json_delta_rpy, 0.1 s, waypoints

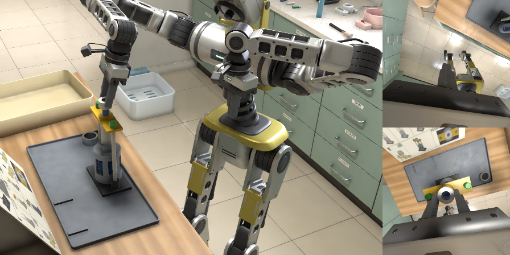R 426 -188 1134, 23 -12 -97, -45 -89 0, 38. L 309 169 1187, 0 0 -100, -21 -98 0, 0. Camera 1332 833 1909, -66 -52 -54, -64 77 4

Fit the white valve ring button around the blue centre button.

{"right": {"position": {"x": -0.1, "y": 0.4, "z": -13.8}, "rotation": {"roll": 0.3, "pitch": 0.2, "yaw": 0.3}, "grip": 0.30}, "left": {"position": {"x": 0.9, "y": -0.3, "z": -0.7}, "rotation": {"roll": 0.5, "pitch": 0.1, "yaw": 0.2}}}
